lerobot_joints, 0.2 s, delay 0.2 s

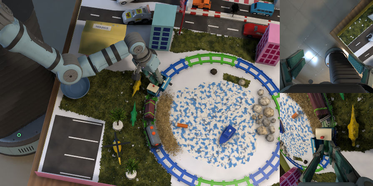R joints 26 34 73 12 -83 -35, 459 -509 55, 24 -36 -90, -36 83 -42, 13. L joints 70 0 45 0 -115 0, 552 212 219, 0 0 -100, 0 -100 0, 120. Torso joints 357. Camera -81 -1031 1653, 26 29 -92, 81 -58 4
{"right_j1.pos": 25.5, "right_j2.pos": 33.5, "right_j3.pos": 72.7, "right_j4.pos": 12.3, "right_j5.pos": -83.0, "right_j6.pos": -34.7, "right_grip.pos": 11, "left_j1.pos": 69.7, "left_j2.pos": 0.0, "left_j3.pos": 45.2, "left_j4.pos": 0.0, "left_j5.pos": -115.0, "left_j6.pos": 0.0, "left_grip.pos": 100, "t1.pos": 357.2}

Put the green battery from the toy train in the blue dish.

{"right_j1.pos": 15.2, "right_j2.pos": 33.1, "right_j3.pos": 83.1, "right_j4.pos": 4.9, "right_j5.pos": -73.5, "right_j6.pos": -23.8, "right_grip.pos": 0, "left_j1.pos": 69.9, "left_j2.pos": -0.1, "left_j3.pos": 44.7, "left_j4.pos": -0.1, "left_j5.pos": -114.6, "left_j6.pos": 0.0, "left_grip.pos": 100, "t1.pos": 357.2}
